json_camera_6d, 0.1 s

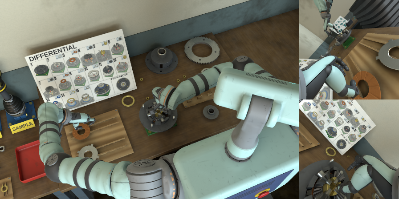R 34 11 1237, 2 52 86, -37 -79 49, 29, tips 13 11 105, 13 67 106, 6 37 54. L -276 117 1270, 10 50 86, -93 36 -10, 18, tips 14 -18 91, 14 -61 92, 5 -36 62. Base. Camera 1180, -1 -52 -85
{"right": {"position": [0.034, 0.011, 1.237], "rotation": [-0.928, 0.327, -0.177, -0.372, -0.792, 0.485], "gripper": 0.029, "thumb": [0.013, 0.011, 0.105], "index": [0.013, 0.067, 0.106], "middle": [0.006, 0.037, 0.054]}, "left": {"position": [-0.276, 0.117, 1.270], "rotation": [0.366, 0.789, -0.494, -0.925, 0.365, -0.103], "gripper": 0.018, "thumb": [0.014, -0.018, 0.091], "index": [0.014, -0.061, 0.092], "middle": [0.005, -0.036, 0.062]}, "base": [0.000, 0.000, 0.000]}

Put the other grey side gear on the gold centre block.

{"right": {"position": [0.072, 0.004, 1.227], "rotation": [-0.875, 0.423, -0.236, -0.484, -0.745, 0.459], "gripper": 0.027, "thumb": [0.013, 0.011, 0.105], "index": [0.013, 0.067, 0.106], "middle": [0.006, 0.036, 0.060]}, "left": {"position": [-0.276, 0.117, 1.270], "rotation": [0.366, 0.789, -0.494, -0.925, 0.364, -0.104], "gripper": 0.018, "thumb": [0.014, -0.017, 0.091], "index": [0.014, -0.061, 0.092], "middle": [0.005, -0.036, 0.062]}, "base": [0.000, 0.000, 0.000]}
